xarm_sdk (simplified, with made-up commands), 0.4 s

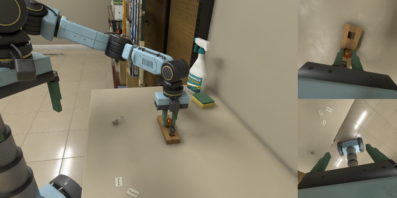R 416 -21 242, 0 0 -100, 0 -100 0, 110. L 529 389 39, -1 0 -100, 71 71 -1, 24. Camera 794 -171 492, -47 73 -50, 83 56 4
right.set_servo_cartesian([415.7, -20.8, 242.5, -180.0, 0.0, 0.0])
right.set_gripper_position(850)
left.set_servo_cartesian([529.3, 388.9, 39.5, -179.6, -0.3, 134.8])
left.set_gripper_position(182)

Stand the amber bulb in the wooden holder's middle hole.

right.set_servo_cartesian([416.0, -20.5, 242.3, -180.0, 0.0, 0.0])
left.set_servo_cartesian([529.4, 388.9, 38.6, -179.6, -0.3, 134.8])
left.set_gripper_position(329)
